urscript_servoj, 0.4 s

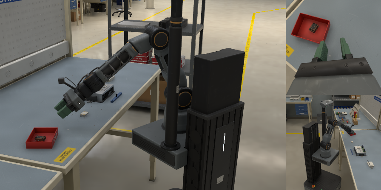R joints -71 17 111 -78 1 -110, 246 531 82, 27 74 -61, 96 -26 12, 39. Torso joints 400. Base. Camera -1056 1195 700, 71 -61 -35, -65 -76 1
servoj([-1.2388, 0.2937, 1.9324, -1.3531, 0.0174, -1.9221])
rq_move(150)
set_torso([0.400])
set_base([0.000, 0.000, 0.0000])

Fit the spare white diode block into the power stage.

servoj([-0.8880, 0.1849, 2.1127, -1.6077, -0.5797, -2.1578])
